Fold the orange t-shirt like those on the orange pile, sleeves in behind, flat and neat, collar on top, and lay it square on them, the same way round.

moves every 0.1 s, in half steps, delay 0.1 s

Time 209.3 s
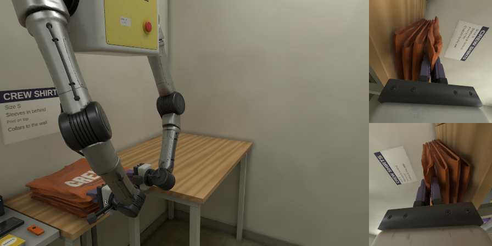C512 R442606501411508545507600496007e488536528 L420606457411509544492400504007e444531401

L500500500500502502500
hold
L500500500500500500500
R504500498 L504500498
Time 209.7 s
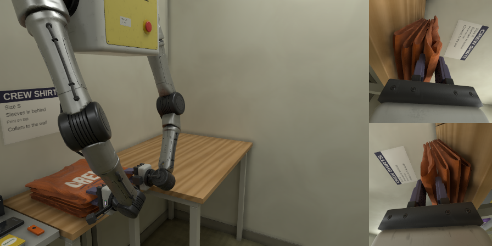C512 R442606501411508545507600496024e488536528 L420606457411508545493400504024e443531401

R508502496 L508502496
R516502492 L516504492
R524502487 L522504490
R528502485 L528502487
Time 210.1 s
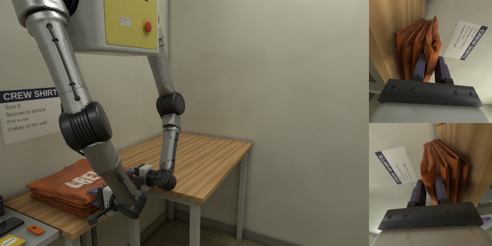C512 R444607500411508545507600496024e488536526 L422607456411508545493400504023e444531401

R530502485 L530500485
R532498483 L532498483
R534496483 L534496481
R534488485500500498500 L534488481498500498497
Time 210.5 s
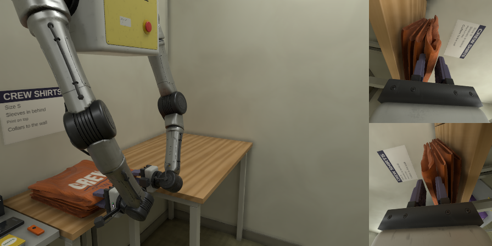C512 R451606496411508545507600496024e490535522 L429606453411508545493400504024e447530402

R532484487500500496500 L530484481498500496500
R520488494 L518488488
R508494496 L506494496
hold
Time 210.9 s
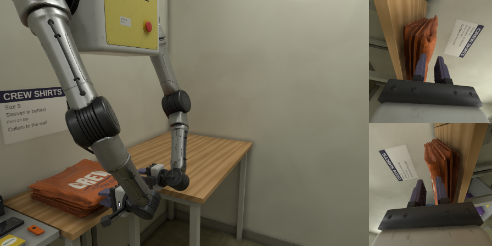C512 R456604494411510545509600496024e494534523 L433604450411511545491401505021e449528398

hold
hold
hold
L498502500500500500503
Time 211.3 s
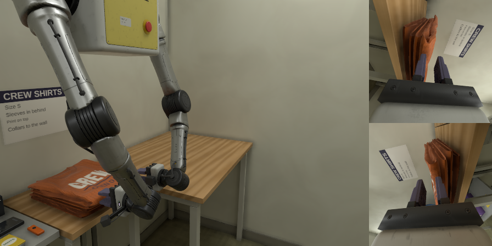C512 R455604495411510545509600496024e494534523 L433604450411510545491401505021e449528398

hold
L500500500
R500500500498500500540 L502498500500500500540
R500500500498500500540 L502498500500500500540
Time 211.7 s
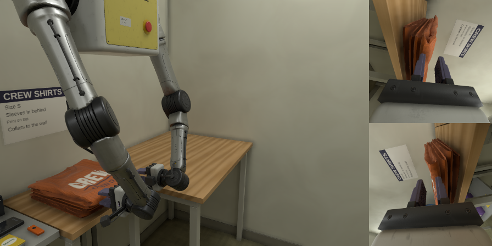C512 R455604495411510545509600496024e494534523 L433604450411510545491401505028e449528398

R500500500498502498540 L500498502500500500540
R500500500498502498540 L500500502500500500533
R500500500500500500540 L500500500
R500500500500500500533
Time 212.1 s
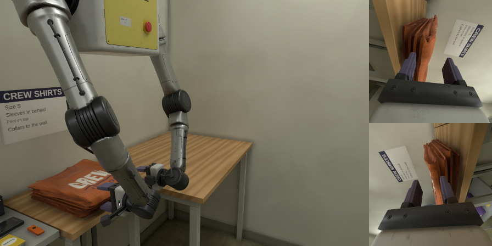C512 R455604494412511546510599495047e494534523 L433604450411510545491401505064e449528398

hold
R498500500500500500500
R498500502 L498500500
R496500502 L496500502
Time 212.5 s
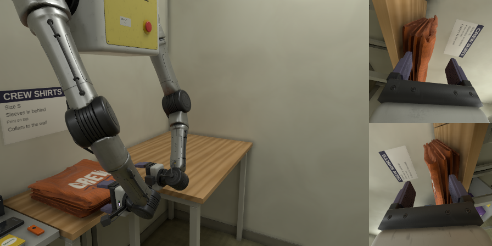C512 R455604495412511545510599495075e494534523 L433604450411510545491401505075e449528398

R494500504 L494500504
R492500504 L490500504
R490500506 L490500506
R490500504 L488500506
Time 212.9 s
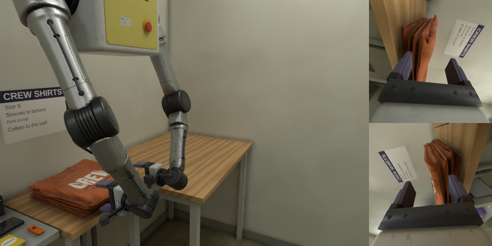C512 R454604495412511545510599495075e494534524 L431604451411510545491401505075e449528397

R490500506 L490500506
R490500506 L490500504
R488500506 L490500504
R488500504 L488500506
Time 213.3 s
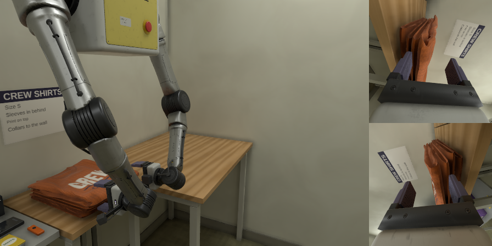C512 R452604496412511545510599495075e493534526 L429604452411510545491401505075e448528397

R488500504 L490500506
R490500506 L490500506
R490500506 L490500504
R488500506 L488500506
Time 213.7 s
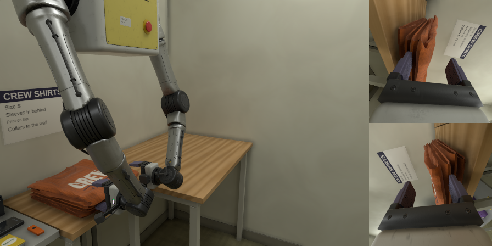C512 R450604497412511545510599495075e493535527 L427604453411511545491401505075e447529397

R488500506 L486500506
R490500506 L488500506
R490500506 L490500506
R490500506 L490500506
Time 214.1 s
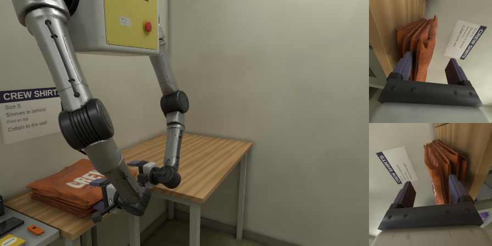C512 R447604499412511545510599495075e492535528 L425604454411511545491401505075e446529396

R490500506 L490500504e502500500
R492500504 L490500504e502498500
R492500502 L494500504
R492500502 L494500504
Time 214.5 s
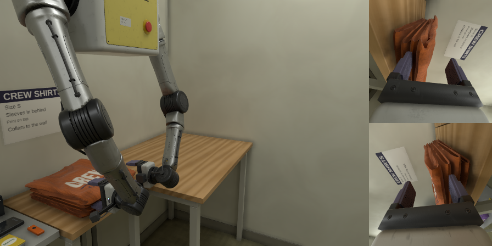C512 R446604500412511545510599495075e491535529 L423604455411511545491401505075e446529396

hold
hold
L498500500
hold
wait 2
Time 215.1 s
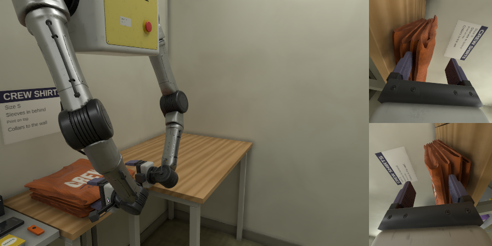C512 R445604500412511545510599495075e491535530 L423604456411511545491401505075e446529396

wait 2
R502500498 L500500498
R508500496500498500500 L504500496
R516500492 L514500492
R524500489 L522500490500502500500
R528500485 L530498485
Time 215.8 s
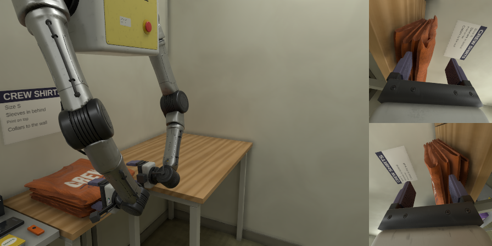C512 R447604499411511545510599495075e492535529 L424604454411510545491401505075e446529396

R532498483 L532498481
R534494483 L534494481
R534492485 L532492485
R520494490 L522494490
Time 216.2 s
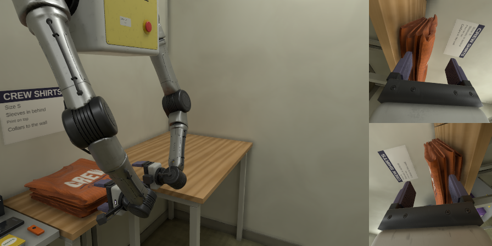C512 R454603495411511545510599495075e494534526 L431603451412510546491401505075e448528396

hold
hold
hold
hold
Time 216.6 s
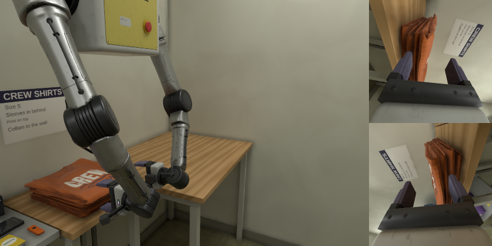C512 R455603495411511545510599495075e495534525 L433603450412510546491401505075e450527396

hold
hold
hold
L502500500
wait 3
R510486500498500496519 L504488492498498494519
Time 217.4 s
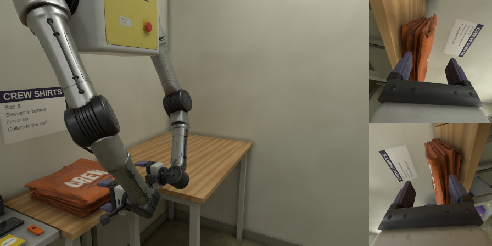C512 R455603495411511545510599495075e495534525 L433603450412510546491401505075e450527396

R520470504496502490500e527490543 L508472484494498488500
R524456507492502484500 L508458478492498484500
R516448512490500480500 L500448478490500480500
R504438522490498478500 L486438484488500478500e516438412
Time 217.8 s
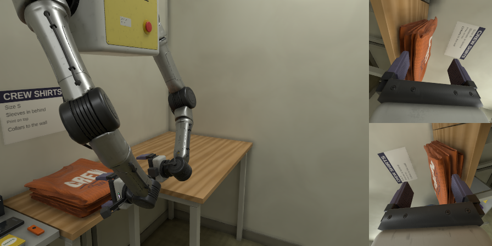C512 R459596495413520545518598491091e500532533 L434596447412520544482402509092e452522386

R499432528487500476500 L476430487487500476500e516432416
R489428534485500474500 L466426491487500474500
R479426540485500472500 L456426493487500472500
R473428545485500472500 L448428497485500472500e501442442
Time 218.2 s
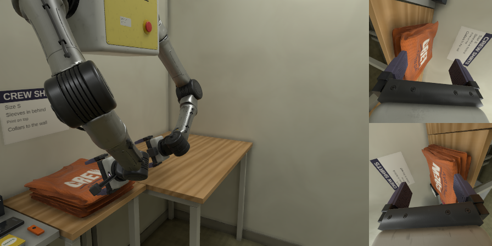C512 R458582502419540542536591482094e508524550 L429582444418541541464409518094e456508369

R471434547485500472500 L444432501485500472500e475462447
R467440547485500472500 L442438503485500470500e453482453
R461446545483500472500 L442444503485500470500e443496461
R461452543485500472500 L444452505485500472500e451504475
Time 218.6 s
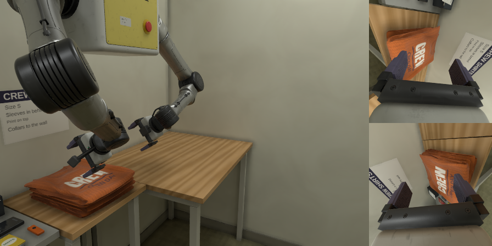C512 R450567512431563535557577471094e510514569 L415567444431564534443423528094e449500355

R463458541487500474500 L444460507485500474500e462510489
R467468537488500478500 L450468509487500476500
R471476531488500480500 L458476509490500478500
R477482525492500482500 L470484507492500482500
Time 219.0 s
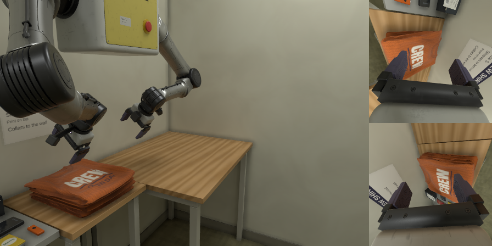C512 R444560519442576529568565466094e508511576 L406560445442576529432435534094e443501354

R482488516494500486500 L478490504492500486500
R492494506 L490494502
R498498502
hold
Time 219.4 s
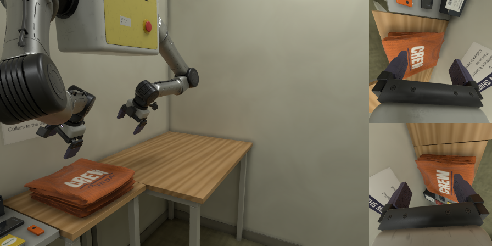C512 R441558522448582526573558464094e505510580 L402558446449582525427443537094e439505355

hold
hold
hold
hold
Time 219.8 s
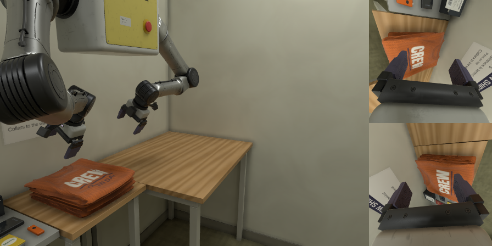C512 R441558522448581526573558464094e505510580 L402558446449582525427443537094e439505355

hold
hold
hold
hold
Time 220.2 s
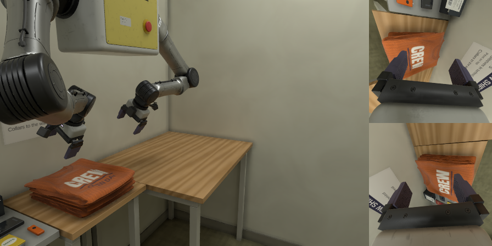C512 R441558522448581526573558464094e505510580 L402558446449582525427443537094e439505355

hold
hold
hold
hold
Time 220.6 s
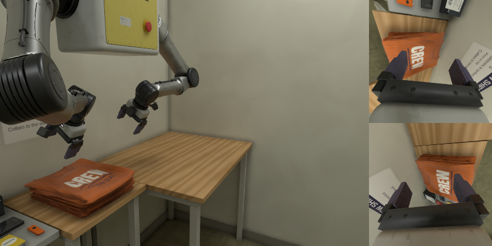C512 R441558522448581526573558464094e505510580 L402558446449582525427443537094e439505355

done
